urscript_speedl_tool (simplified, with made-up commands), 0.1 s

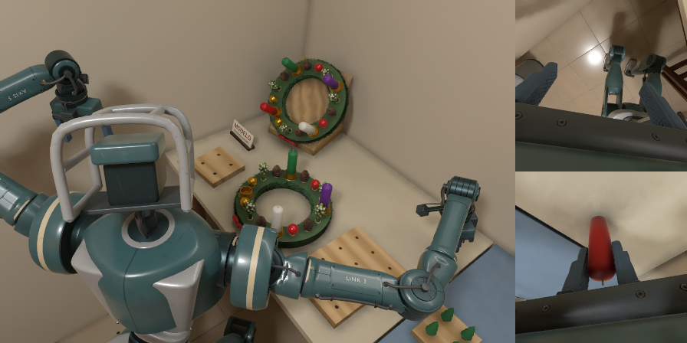R 551 845 626, 24 97 -2, 1 1 100, 29. L -432 632 787, 0 100 0, 98 0 -18, 110. Base. Camera 1716, 1 68 73, 100 -2 0

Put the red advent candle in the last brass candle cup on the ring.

right: speedl(in_tool([-0.007, 0.000, -0.029, 0.00, 0.00, 0.00]), a=5)
right: rq_move(193)
left: speedl(in_tool([0.000, 0.000, 0.000, 0.00, 0.00, 0.00]), a=5)
left: rq_move(0)
set_base([0.000, 0.000, 0.00])
